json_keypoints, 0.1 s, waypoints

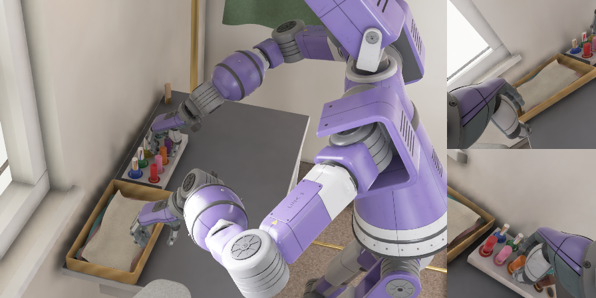R 548 -147 66, 4 1 -100, 100 0 4, 30, tips 15 24 125, 24 69 125, 6 70 125, -10 40 66. L 441 215 118, 1 0 -100, -100 0 -1, 42, tips 15 -18 124, 21 -75 125, 4 -75 125, -12 -76 122. Base. Camera 66 1254 1281, 17 -76 -63, -97 -25 4
{"right": {"points": [542.9, -147.9, 186.1, 522.7, -146.7, 65.2, 572.7, -146.9, 67.2], "thumb": [14.7, 24.5, 124.5], "index": [23.6, 69.3, 125.5], "middle": [5.8, 69.7, 125.4], "ring": [-9.7, 40.3, 65.8]}, "left": {"points": [440.3, 215.2, 238.4, 410.1, 214.5, 118.2, 471.9, 214.6, 118.5], "thumb": [14.8, -18.5, 124.1], "index": [21.0, -75.4, 125.3], "middle": [4.1, -75.2, 124.9], "ring": [-12.4, -75.8, 121.9]}, "base": [0.0, 0.0, 0.000]}

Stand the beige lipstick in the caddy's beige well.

{"right": {"points": [544.7, -147.5, 203.1, 523.0, -146.6, 82.5, 573.0, -146.7, 83.9], "thumb": [14.9, 24.7, 124.5], "index": [23.6, 69.4, 125.5], "middle": [5.7, 68.8, 125.4], "ring": [-9.7, 40.3, 65.5]}, "left": {"points": [439.6, 215.3, 238.4, 410.3, 215.0, 117.9, 473.0, 215.1, 119.0], "thumb": [15.2, -18.2, 124.8], "index": [21.0, -75.5, 126.1], "middle": [4.0, -75.0, 124.9], "ring": [-12.6, -75.6, 122.7]}, "base": [0.1, -0.1, 0.000]}
